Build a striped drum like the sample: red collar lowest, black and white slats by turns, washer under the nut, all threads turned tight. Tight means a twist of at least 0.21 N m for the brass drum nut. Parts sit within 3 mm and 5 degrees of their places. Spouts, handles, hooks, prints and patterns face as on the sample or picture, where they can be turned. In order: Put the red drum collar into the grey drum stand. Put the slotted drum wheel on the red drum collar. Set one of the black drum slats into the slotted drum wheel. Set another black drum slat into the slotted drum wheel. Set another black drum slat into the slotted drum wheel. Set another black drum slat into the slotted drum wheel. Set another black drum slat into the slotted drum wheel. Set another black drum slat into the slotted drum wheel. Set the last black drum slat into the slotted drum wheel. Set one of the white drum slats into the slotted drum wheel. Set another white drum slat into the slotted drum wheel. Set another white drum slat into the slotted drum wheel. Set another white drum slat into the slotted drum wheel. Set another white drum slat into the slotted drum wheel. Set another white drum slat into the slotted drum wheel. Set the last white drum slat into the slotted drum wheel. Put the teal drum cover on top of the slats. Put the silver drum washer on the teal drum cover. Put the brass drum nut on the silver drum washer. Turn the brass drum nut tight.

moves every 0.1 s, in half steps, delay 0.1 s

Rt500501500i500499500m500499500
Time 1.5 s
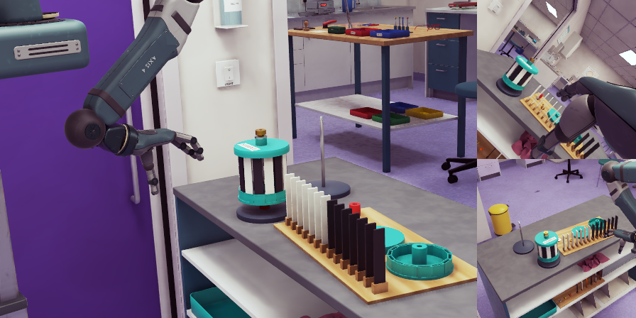C514 R461600617536588530574453549096t515488623i521606624m504606625e474504622

R508500505t500512501i500488501m500488500
R523500515t500511501i500487501
R550496533500502500500t500514501i500487501m500488500
R581490547500504500500t500511500i500490500m500488500
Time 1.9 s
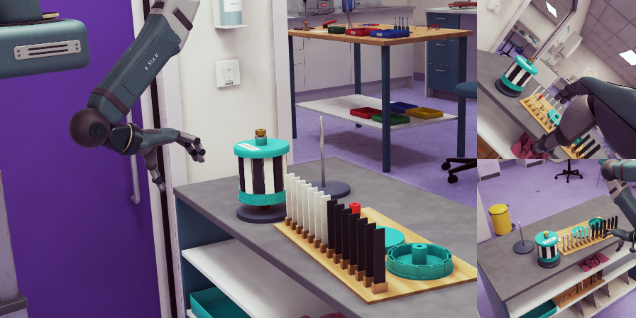C514 R464600619536588530574453549082t515498624i521594625m504596625e474502622

R602474539500510500500t500506501i500497500m500498500
R612452514500516500500t501518500i500489500m500494500
R615436487500522500500t500505500i500498500m500498500
R613426471500524500500t501517498i500490499m500493499
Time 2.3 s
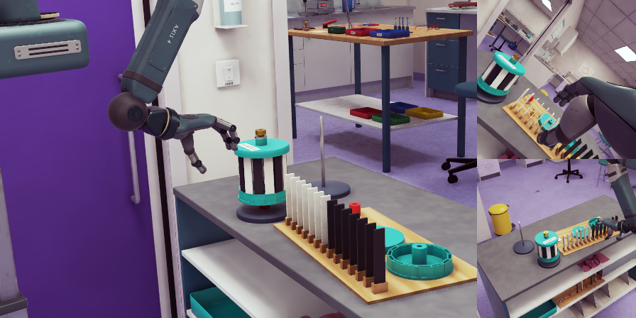C514 R485593625538588527577453543059t516512625i521584626m504589625e478483618

R608424464500522500500t499494500i500503500m500498500
R608422464500522500500i500503500
R606426465500520500500t499490500
R602428464499518498500
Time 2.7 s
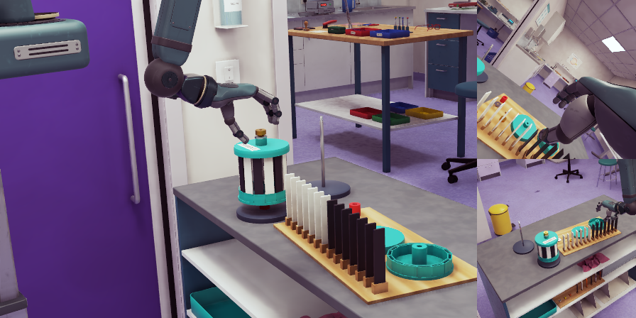C514 R508577618542588521584454530059t515511625i521584626m504585625e479460604

R583442470499512498500
R556460479500508500500
R532478488500504500500
hold
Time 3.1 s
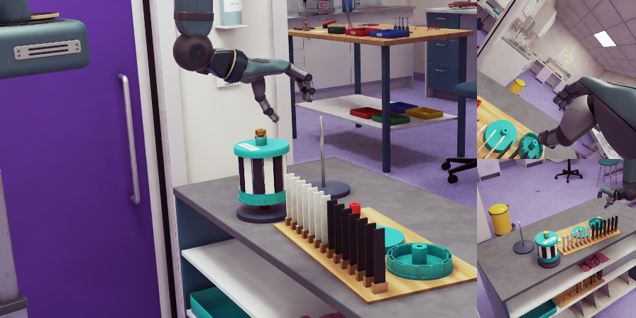C514 R523567613543589517586454523062t515508624i521585626m504585625e476446594

hold
R499500498500500500500
hold
B504500502
B513500508
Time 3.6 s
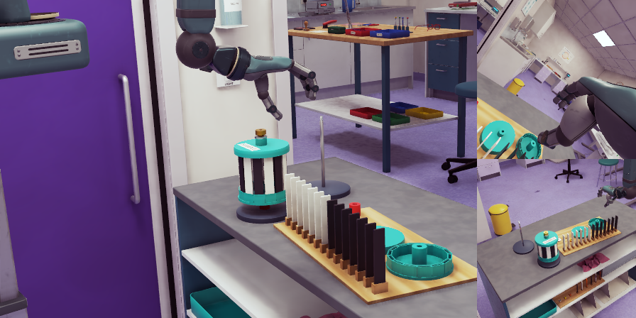C514 R524566613544588517586453523062t515508624i521585626m504585625e475445593

B527500516
B541501524
R507504506 B552501531
B560502535
